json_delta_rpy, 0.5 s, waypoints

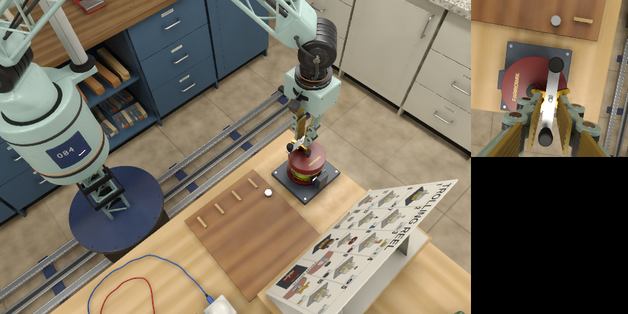R 709 561 176, 0 0 -100, -100 0 0, 23. Camera 1101 30 1056, -45 31 -83, 65 75 -7

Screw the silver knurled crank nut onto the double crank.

{"arm": {"position": {"x": -0.3, "y": -8.8, "z": 45.5}, "rotation": {"roll": -0.2, "pitch": 0.1, "yaw": -0.2}}}
